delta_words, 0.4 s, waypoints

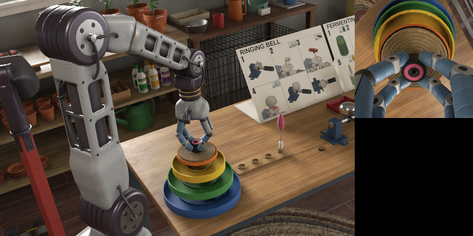R -23 651 1039, 0 100 0, -98 0 19, 12, tips 19 -14 147, 18 14 147, -18 11 146, -18 -11 146. Base. Camera 835, -6 48 88, 99 12 0

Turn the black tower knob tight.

R down 4 cw 50 close 12t499520491i500473487m500478489r500525487 B500500500
